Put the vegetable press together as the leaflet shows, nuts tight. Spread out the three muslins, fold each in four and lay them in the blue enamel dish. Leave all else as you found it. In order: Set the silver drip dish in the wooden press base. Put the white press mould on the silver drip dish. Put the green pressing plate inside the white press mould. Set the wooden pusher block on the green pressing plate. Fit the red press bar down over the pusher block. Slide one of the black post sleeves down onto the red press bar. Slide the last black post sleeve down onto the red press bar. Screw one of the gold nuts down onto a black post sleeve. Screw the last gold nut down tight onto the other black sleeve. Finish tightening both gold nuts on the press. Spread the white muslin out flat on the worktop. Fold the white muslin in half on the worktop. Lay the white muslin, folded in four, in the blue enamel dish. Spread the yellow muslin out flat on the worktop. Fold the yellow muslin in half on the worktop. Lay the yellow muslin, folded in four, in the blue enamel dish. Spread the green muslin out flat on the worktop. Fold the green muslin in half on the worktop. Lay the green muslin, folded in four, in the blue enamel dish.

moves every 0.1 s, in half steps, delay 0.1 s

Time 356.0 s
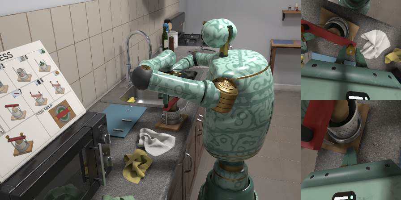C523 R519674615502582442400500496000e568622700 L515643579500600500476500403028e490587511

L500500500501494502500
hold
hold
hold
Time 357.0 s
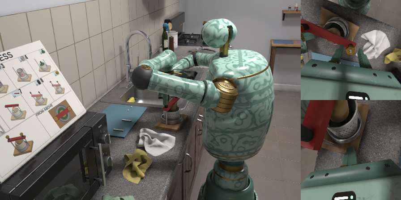C523 R519674615502582442400500496000e568622700 L515643579499600501477500403045e490587511

R500492500502500499510 L498468501500498500497
R501474502504500499507 L498464501499492498500
R500460508506498500500 L497472497499484496495
R496460518506498500505 L489484490501476496500
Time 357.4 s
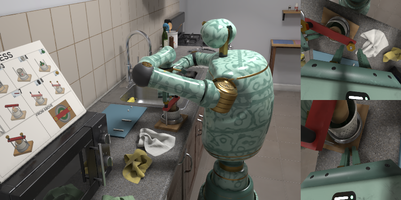C523 R519671616503583444400500496004e567619700 L514638579500600500481500402037e492582510

R493466529508498500508 L478496485501470496496
R491470536508498500500 L470500481501468496500
R489472538508498500506 L466500480501470496495
R491472537510496499500 L463500479498470494500
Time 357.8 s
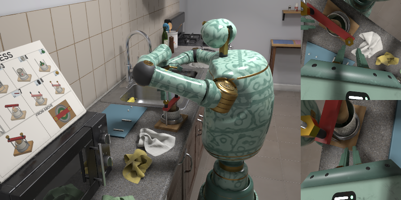C523 R518664621503585448400500494012e568616701 L510636576503600501500501400033e492581505

R492470533511496501505 L461500479498468494496
R495468522513496501500 L462500483501468496500
R499464513517496502504 L467500486501470496495
R501462504519496501500 L475502492501470496500
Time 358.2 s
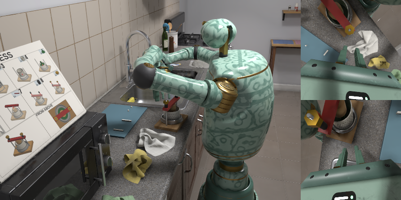C523 R516658628504589455400500492023e568611701 L502637572507600502523501403024e493582499

R502460501517496502504 L483504498502472493497
R504460499517494502500 L488508503507474488500
R505460497519494501505 L491514506511476485496
R507462494519496501500 L491520506512476484500
